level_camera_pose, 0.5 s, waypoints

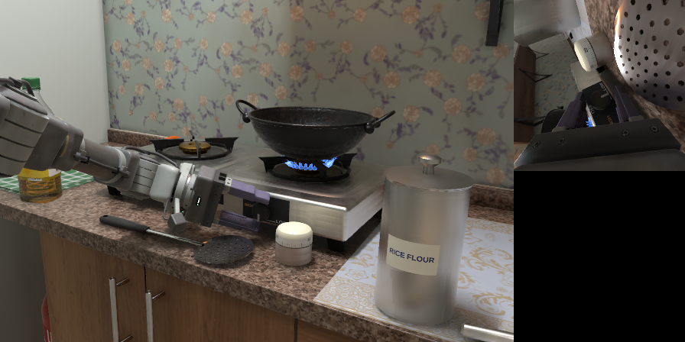R 7 299 815, 96 29 1, -29 94 17, 52. Camera 1201, 0 26 96, 100 -2 0
R502575454596529501471594517052

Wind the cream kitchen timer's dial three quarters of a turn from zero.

R500568450583549527458587472056
